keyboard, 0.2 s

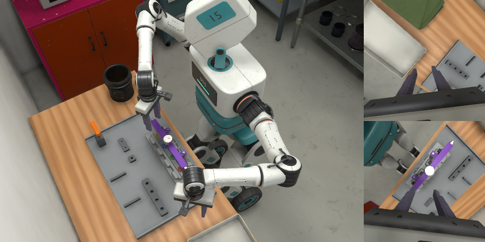R -178 1236 884, 0 100 0, -47 0 -88, 60. L -12 1255 499, 0 100 0, -97 0 24, 50. Base. Camera 1464, -4 81 58, 100 5 0

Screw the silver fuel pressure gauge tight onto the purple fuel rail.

R> a36 r5 w27 q7
